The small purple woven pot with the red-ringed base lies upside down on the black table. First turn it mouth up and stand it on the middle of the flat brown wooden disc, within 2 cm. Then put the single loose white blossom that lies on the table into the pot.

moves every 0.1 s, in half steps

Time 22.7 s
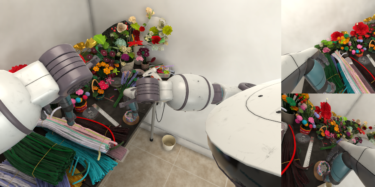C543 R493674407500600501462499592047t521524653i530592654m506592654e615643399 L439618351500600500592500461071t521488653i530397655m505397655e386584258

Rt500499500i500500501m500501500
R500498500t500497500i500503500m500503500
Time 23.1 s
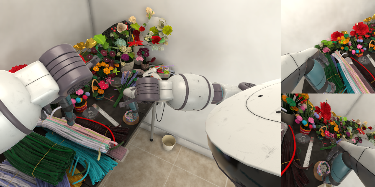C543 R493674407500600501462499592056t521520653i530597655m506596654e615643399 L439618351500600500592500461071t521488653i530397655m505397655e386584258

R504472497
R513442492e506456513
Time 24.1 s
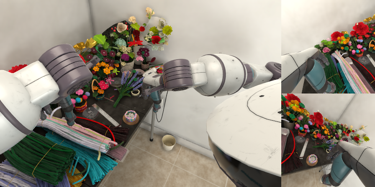C543 R514647395499600501462498592060t521518653i530598655m506598654e632620402 L439618351500600500592500461071t521488653i530397655m505397655e386584258

hold
R500500500
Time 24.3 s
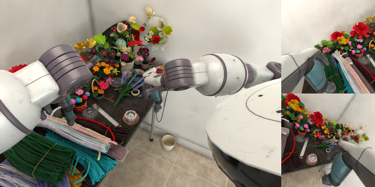C543 R515647395500600501462499592060t521518653i530598655m506598654e633620402 L439618351500600500592500461071t521488653i530397655m505397655e386584258

hold
hold
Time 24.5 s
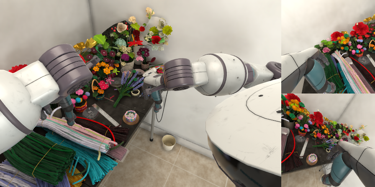C543 R514647395500600501462499592060t521518653i530598655m506598654e633620402 L439618351500600500592500461071t521488653i530397655m505397655e386584258

hold
hold
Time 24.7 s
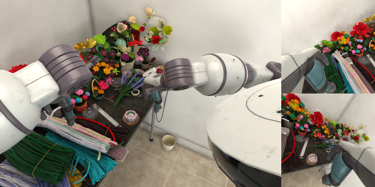C543 R514647395500600501462499592060t521518653i530598655m506598654e632620402 L439618351500600500592500461071t521488653i530397655m505397655e386584258

hold
hold
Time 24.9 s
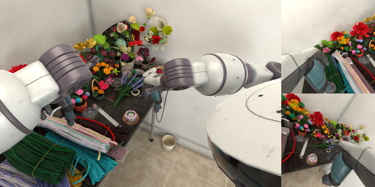C543 R514647395500600501462499592060t521518653i530598655m506598654e632620402 L439618351500600500592500461071t521488653i530397655m505397655e386584258

hold
hold
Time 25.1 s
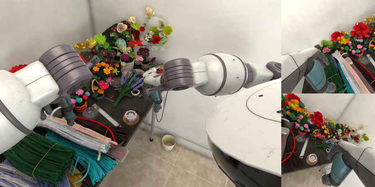C543 R514647395500600501462499592060t521518653i530598655m506598654e632620402 L439618351500600500592500461071t521488653i530397655m505397655e386584258

done
